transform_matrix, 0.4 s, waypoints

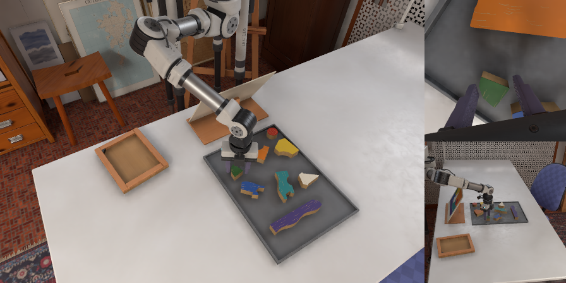R 694 -130 31, 0 0 -100, 44 90 0, 51. Base. Camera 1191 -417 852, -60 24 -77, 38 93 -1
matrix: -0.900 0.436 -0.004 0.694 0.436 0.900 -0.003 -0.130 0.003 -0.005 -1.000 0.031; gripper: 0.051
base: 0.000 0.000 0.000

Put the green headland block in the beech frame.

matrix: -0.900 0.436 -0.004 0.694 0.436 0.900 -0.003 -0.130 0.002 -0.005 -1.000 0.031; gripper: 0.005
